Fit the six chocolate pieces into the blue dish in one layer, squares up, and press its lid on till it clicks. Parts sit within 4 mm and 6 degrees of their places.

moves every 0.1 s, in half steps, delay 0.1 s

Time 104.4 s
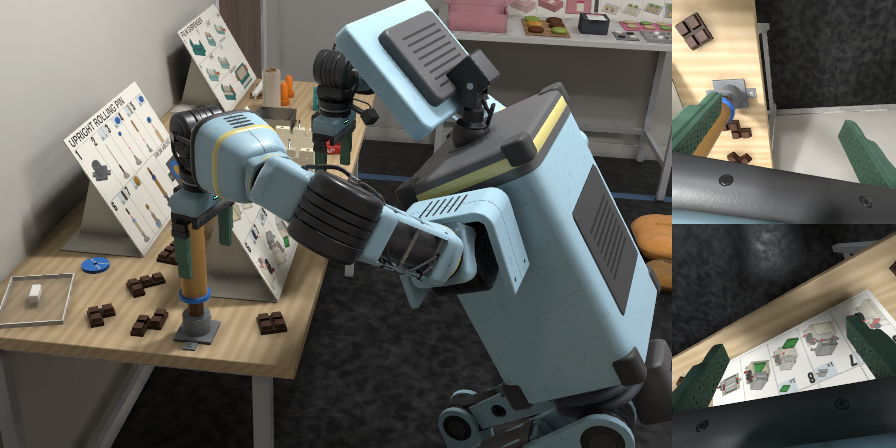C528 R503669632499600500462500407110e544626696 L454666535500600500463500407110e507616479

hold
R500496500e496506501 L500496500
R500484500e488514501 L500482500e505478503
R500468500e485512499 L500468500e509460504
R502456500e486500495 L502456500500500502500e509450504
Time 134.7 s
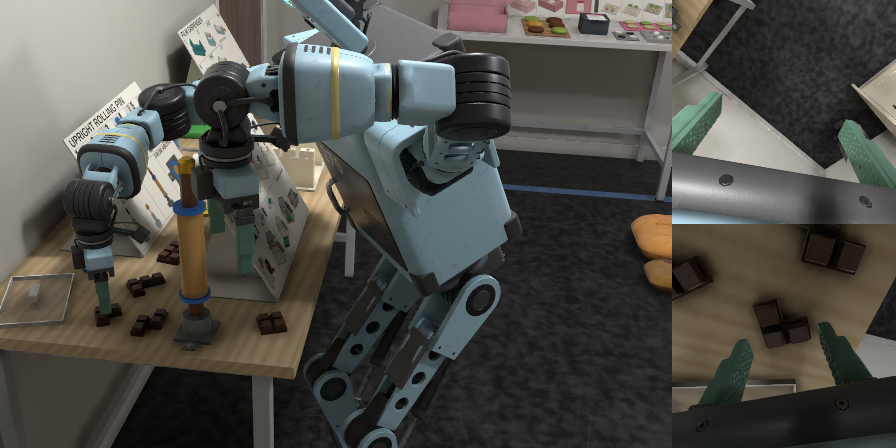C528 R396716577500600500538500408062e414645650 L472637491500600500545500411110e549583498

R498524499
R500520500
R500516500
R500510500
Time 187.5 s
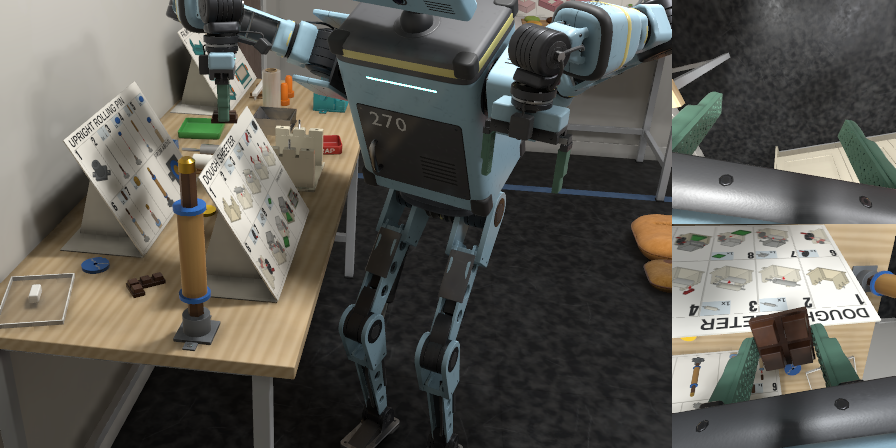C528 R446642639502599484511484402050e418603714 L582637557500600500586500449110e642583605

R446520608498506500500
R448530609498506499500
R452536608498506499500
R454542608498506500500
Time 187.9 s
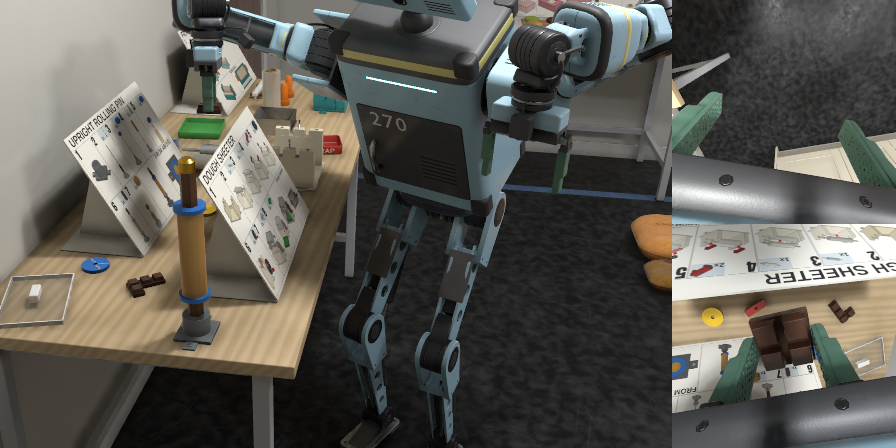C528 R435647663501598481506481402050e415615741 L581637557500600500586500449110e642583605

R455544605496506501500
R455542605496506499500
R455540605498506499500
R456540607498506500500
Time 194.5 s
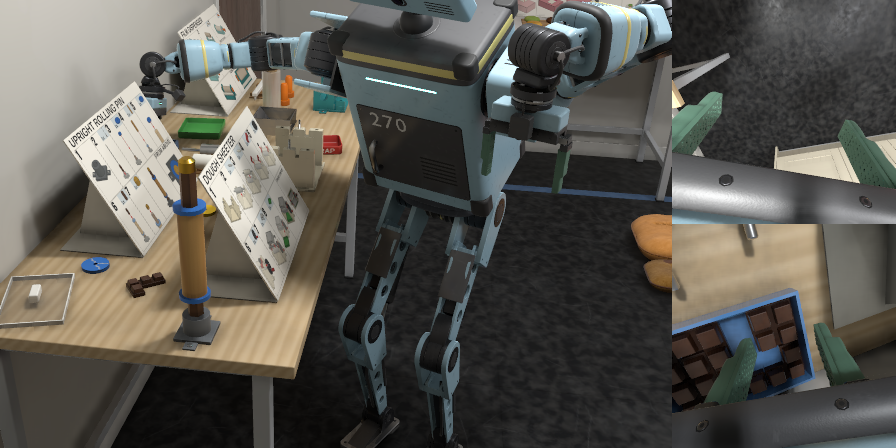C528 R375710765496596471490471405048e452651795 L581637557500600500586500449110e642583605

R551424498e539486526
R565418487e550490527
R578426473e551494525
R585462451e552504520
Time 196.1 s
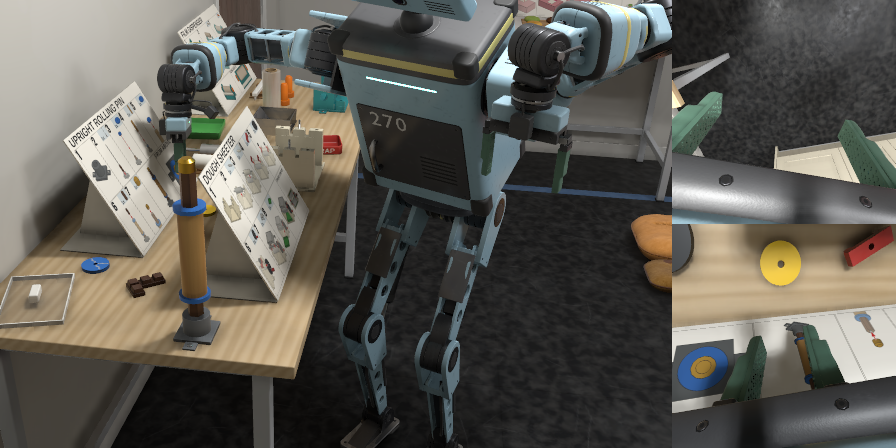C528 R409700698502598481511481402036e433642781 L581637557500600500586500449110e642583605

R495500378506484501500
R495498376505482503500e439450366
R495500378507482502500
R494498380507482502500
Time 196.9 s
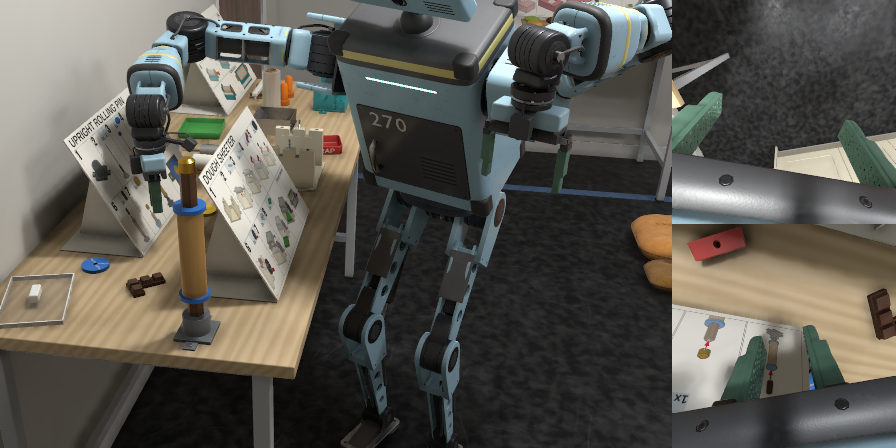C528 R406700644504600493536492407036e412624722 L581637557500600500586500449110e642583605

R505516384505484505500e532512369
R511532401505486503500e538526382
R514540423505486503500
R517544449503490503500
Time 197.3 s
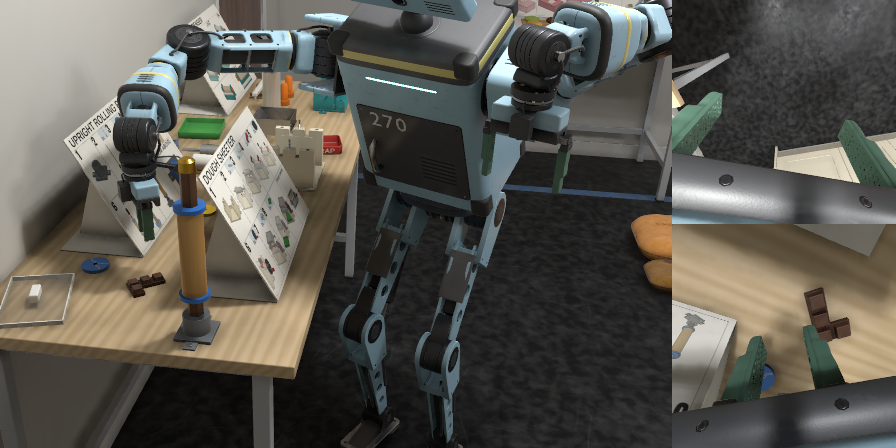C528 R407704619502600498548497412036e419626693 L582637557500600500586500449110e642583606

R518540471500494502500
R511530487
R507520494
hold
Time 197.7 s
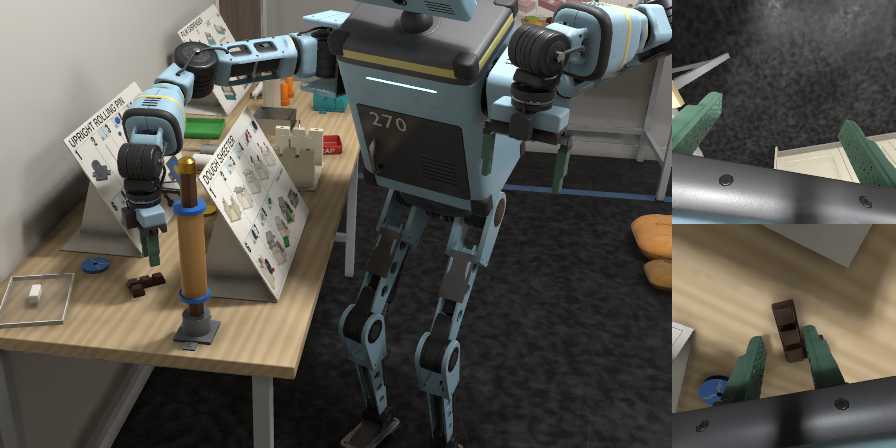C528 R411712611501600500552499415036e424632683 L582637557500600500586500449110e642583605

hold
R500500500
hold
R500502500
R505508505500498502500
R512516507
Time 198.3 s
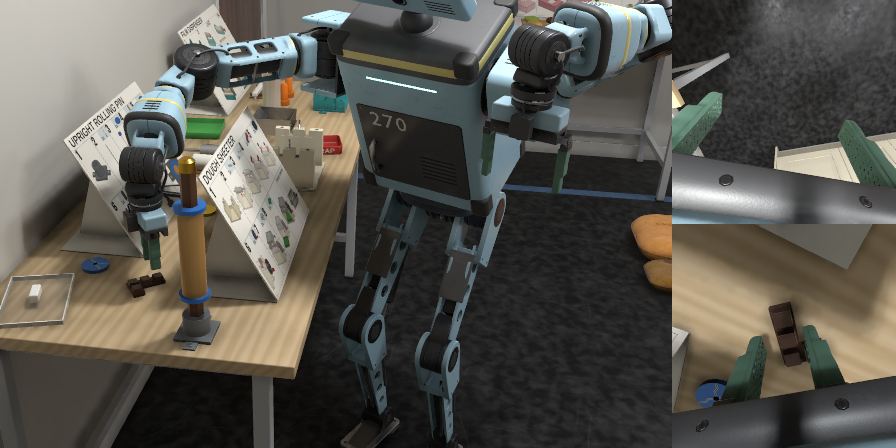C528 R412713611501600500552499415036e424633683 L582637557500600500586500449110e642583605

R516522508
R515526511
R510526508500498500500
R505526503
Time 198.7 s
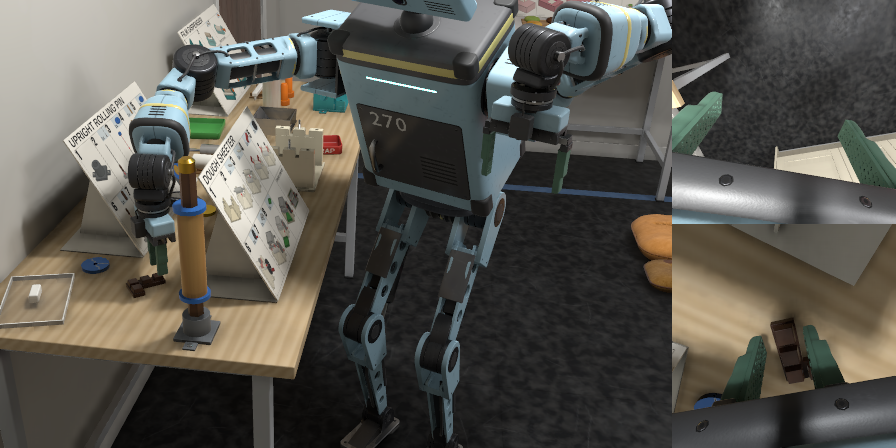C528 R415718613500600500553500415036e423634684 L582637557500600500586500449110e642583605

R500522500
R500518500
R500510500
R500504500
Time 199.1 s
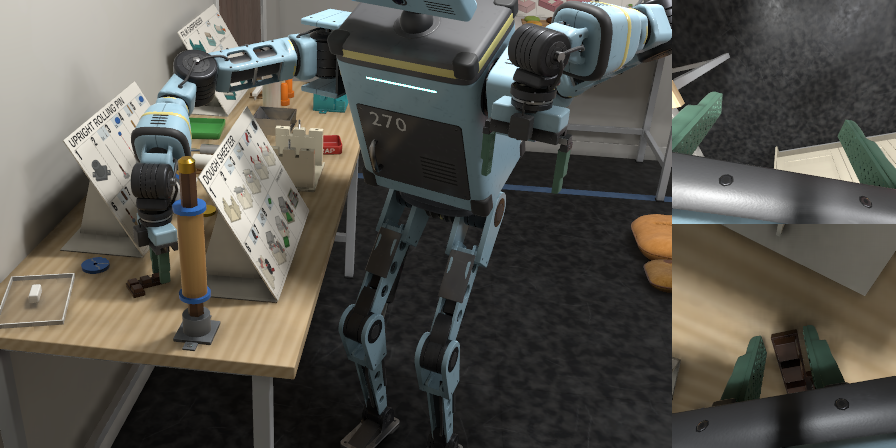C528 R415723613500600500554500416036e424637684 L581637557500600500586500449110e642583605

R500502500
hold
hold
hold
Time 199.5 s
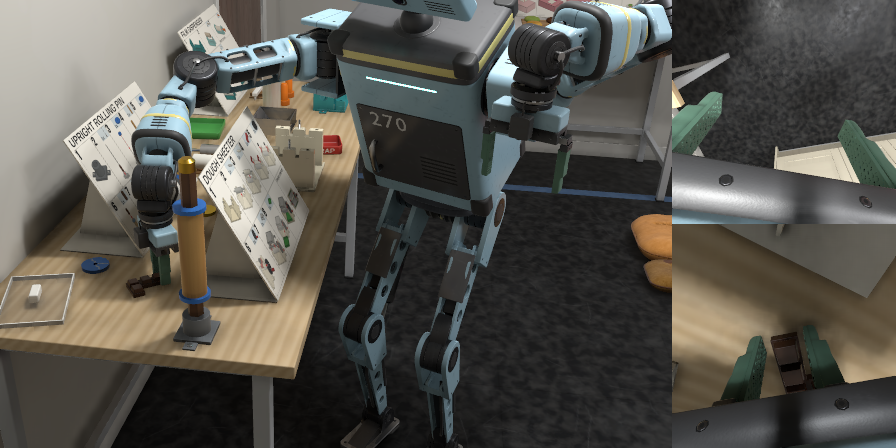C528 R415724613500600500554500416036e424637683 L581637557500600500586500449110e642583605

R500500500500500500480
hold
hold
hold
hold
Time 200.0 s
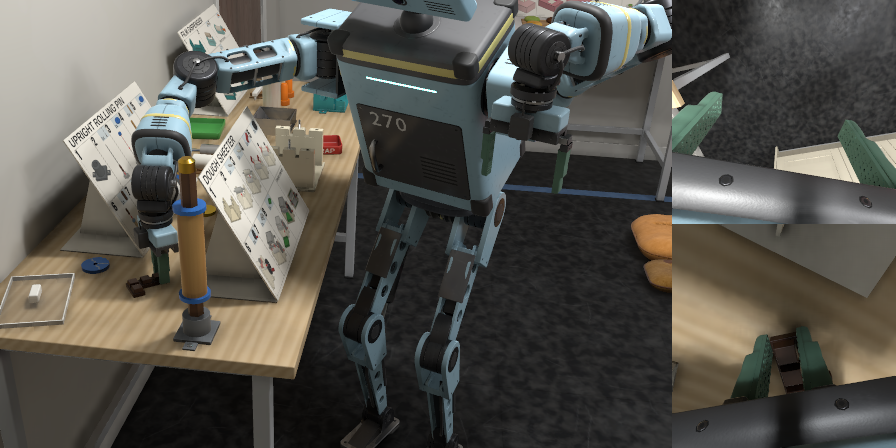C528 R415724613500600500554500416023e424637683 L582637557500600500586500449110e642583605

hold
R500488500
R500470500
R492444500
R482424502
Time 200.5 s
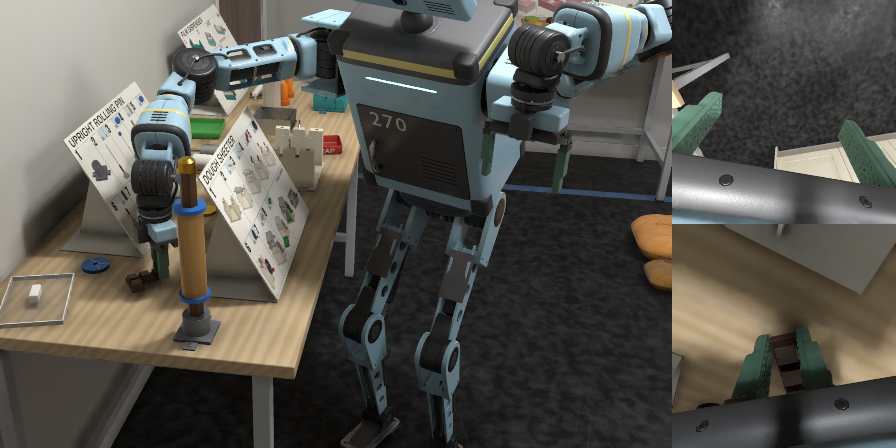C528 R415719613500600500554500416023e424635684 L581637557500600500586500449110e642583605

R471412517e485452524
R464412537e480446544
R466424566e470458571
R482448595e466466597
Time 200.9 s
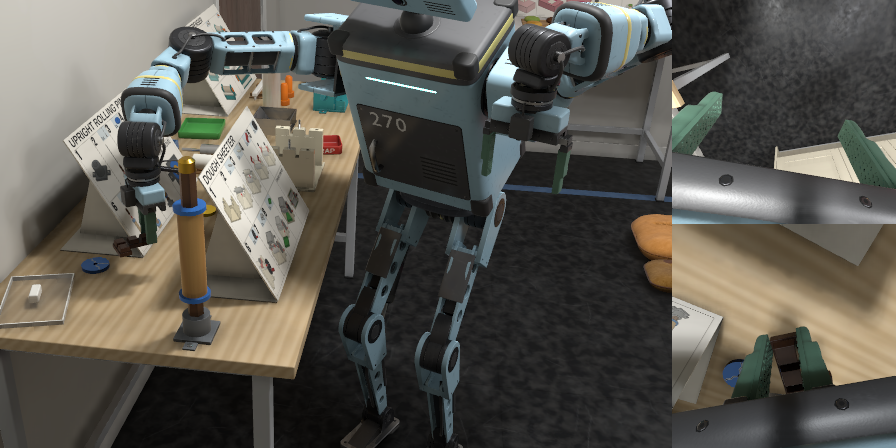C528 R408700619500600500554500416023e420625691 L582637557500600500586500449110e642583605

R494468612
R504478618
R507484617
R508488619
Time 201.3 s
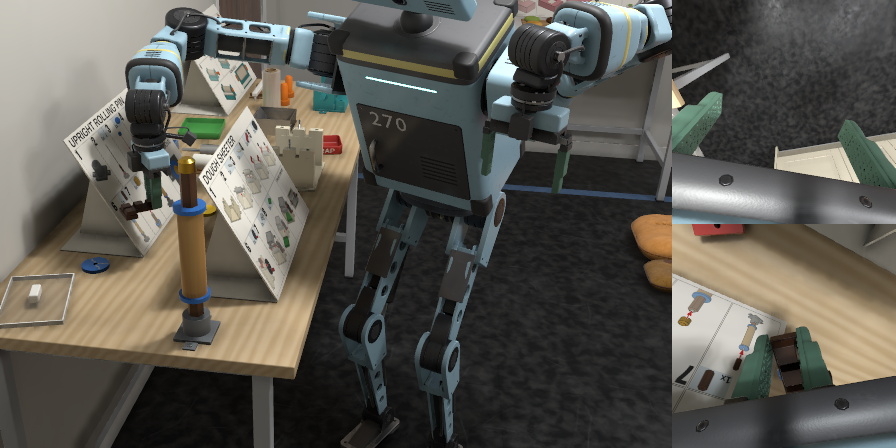C528 R408693643500600499554499416023e414620715 L581637557500600500586500449110e642583605

R508488619
R508486619
R510486619
R510488619
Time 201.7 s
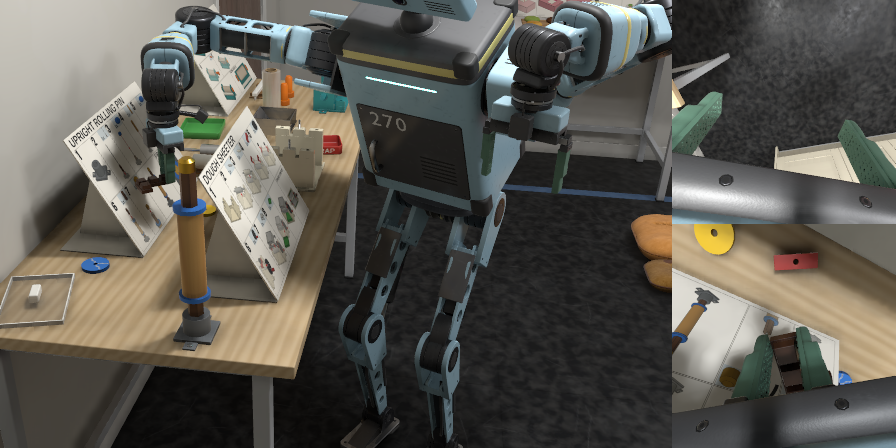C528 R410690669500600499554499416023e414624743 L581637557500600500586500449110e642583605

R510490619
R510492621e557562610
R514496620e565566602
R516500620e577558597
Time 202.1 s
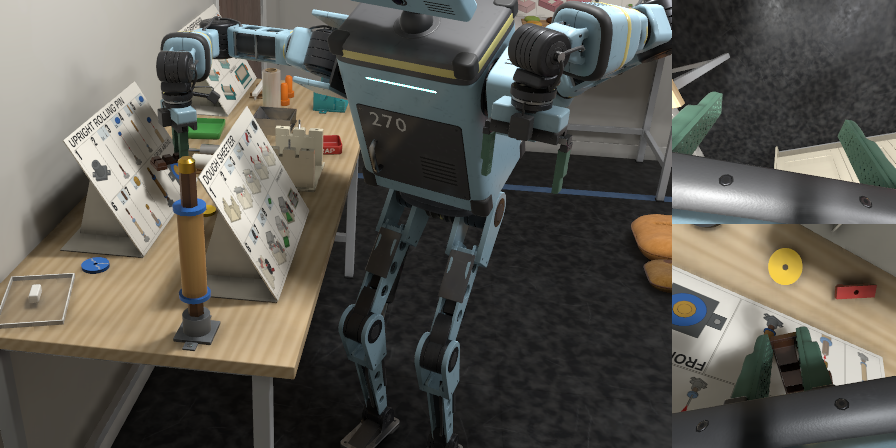C528 R412688695500600499554499416023e424636769 L581637557500600500586500449110e642583605

R519504621503504497500
R521508621505512495500e591518587
R523512620505518495500e597482586
R524514620505522495500e601474577
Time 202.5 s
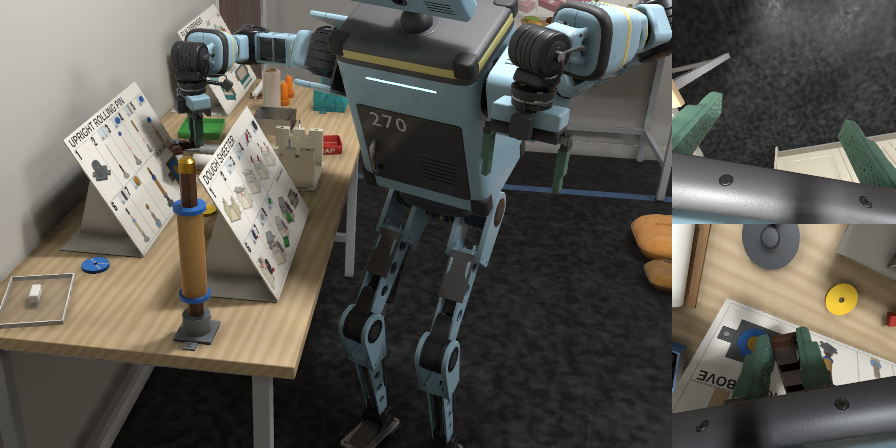C528 R417689721502600500549499413023e442645789 L581637557500600500586500449110e642583605

R524516620505524495500e604468564
R516516618504526493500e599470552
R496518614504526493500e575484531
R467518604502526493500e543496515
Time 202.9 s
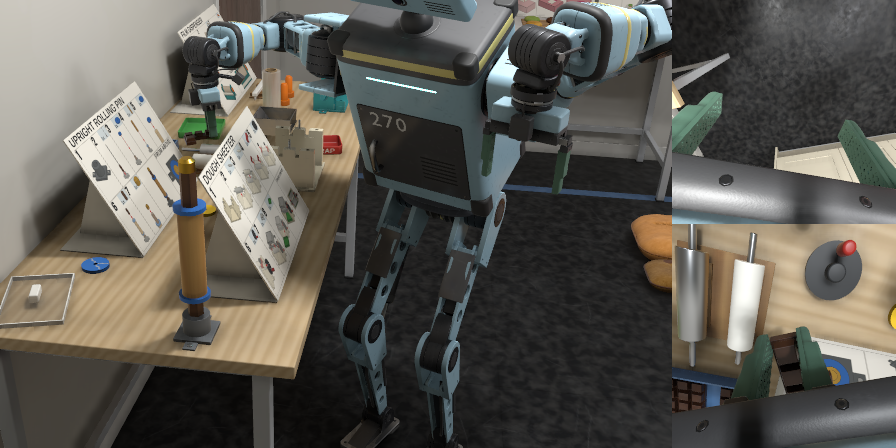C528 R420693750508600502529500404023e469639805 L582637557500600500586500449110e642583605

R438520587502526493500e500498500
R412518564502526493500e457496485
R396520545502524493500e432500473
R389522533502524493500e412504459
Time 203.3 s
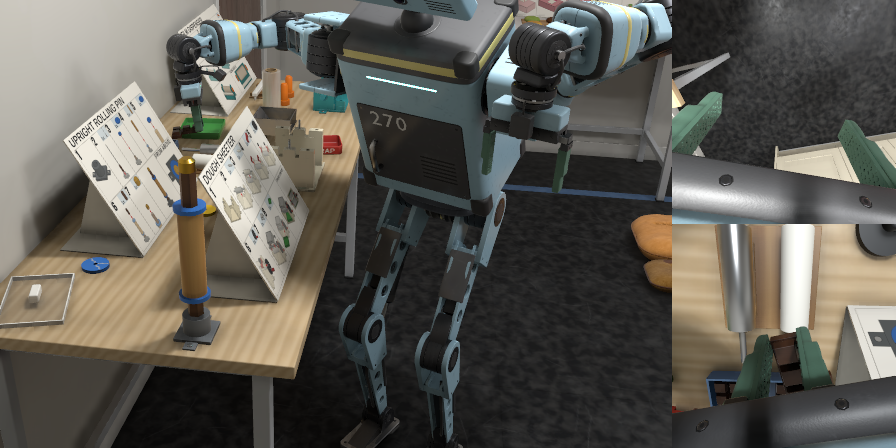C528 R403698766514599501510500400023e462638803 L581637557500600500586500449110e642583605

R395526527502524493500e418502456
R411532523501522496500e426500456
R431538523501516498500e444508462
R453536517502512500500
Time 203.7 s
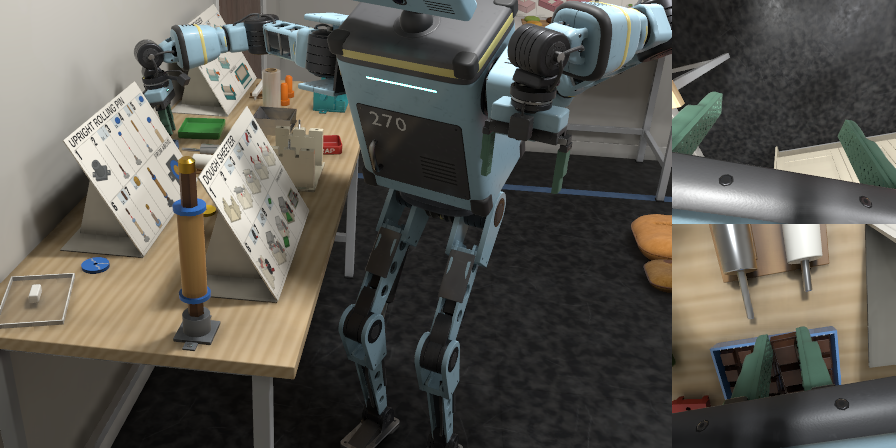C528 R385704772519598499495500400023e449639796 L581637557500600500586500449110e642583605

R472530511
R483522506500502500500
R490512502
hold
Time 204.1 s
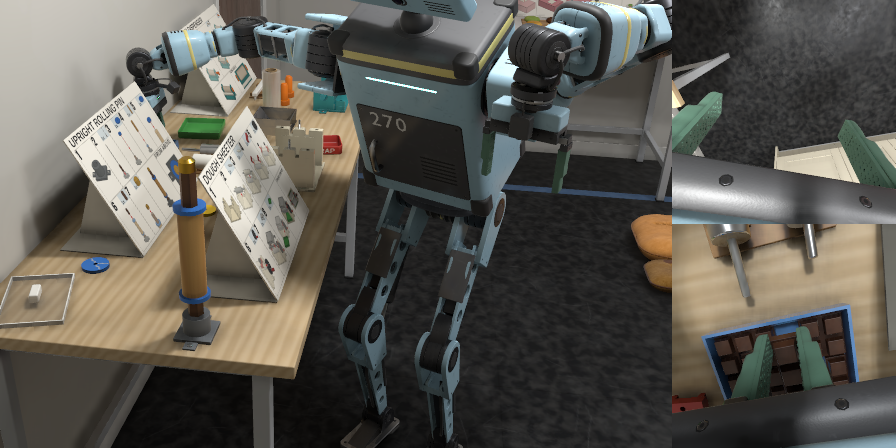C528 R380710775520598499491501400023e443640791 L581637557500600500586500449110e642583606

R500500498
R500500500
hold
R500504500
R502508500
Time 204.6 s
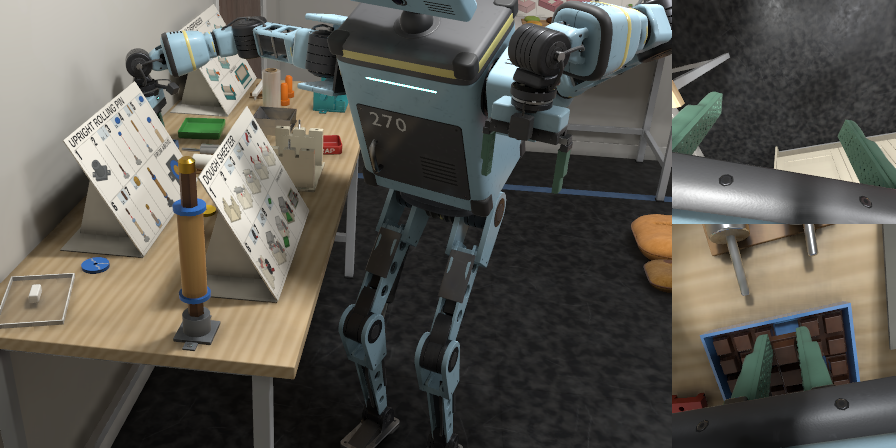C528 R379710774520598499491501400023e443640790 L582637557500600500586500449110e642583605

R502512500
R500514500500502500500
R500516500
R500516500
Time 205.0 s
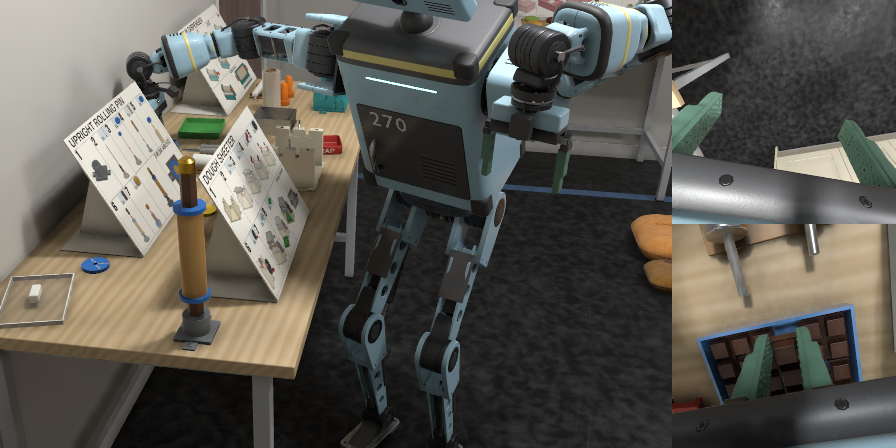C528 R380712774520598499490501400023e442640790 L582637557500600500586500449110e642583605

R500518500
R500516500
R500514500
R500512500
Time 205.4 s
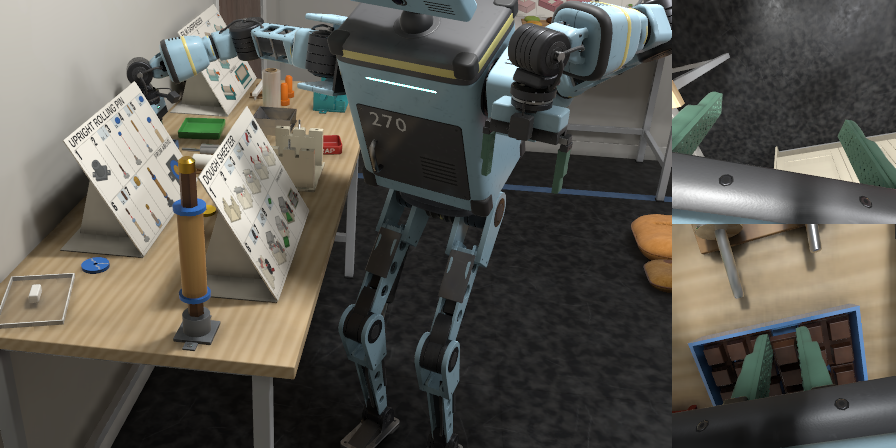C528 R380716774520598499490501400023e441640789 L581637557500600500586500449110e642583605

R500510498
R500508500
R500504500500502502500
hold
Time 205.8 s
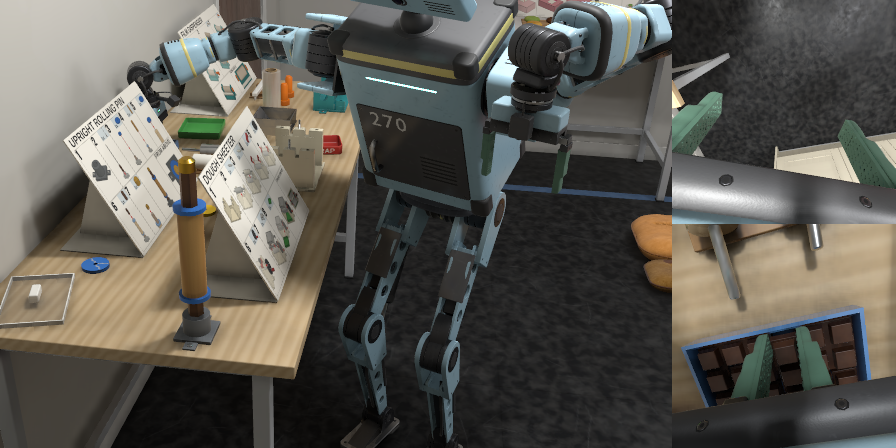C528 R380719774520598499490501401023e441641789 L581637557500600500586500449110e642583605

R500500500500500500500
hold
hold
R500500500500500500510
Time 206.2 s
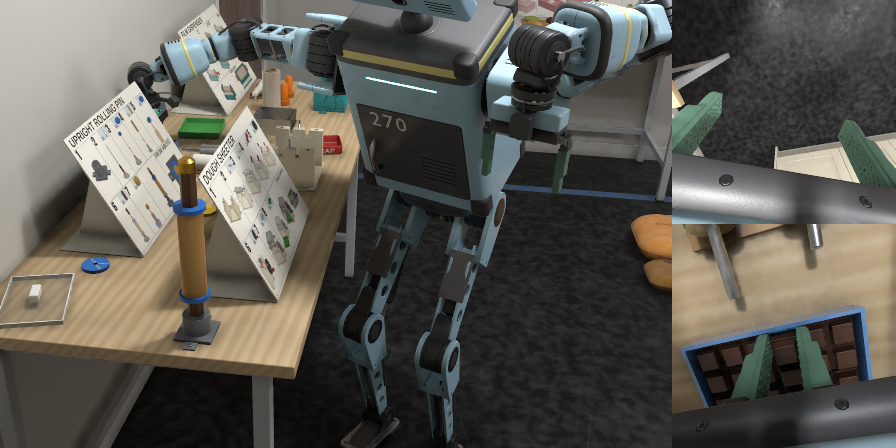C528 R380719774520598499490501401023e441641789 L581637557500600500586500449110e642583605

R500500500500500500506
hold
hold
R500496500
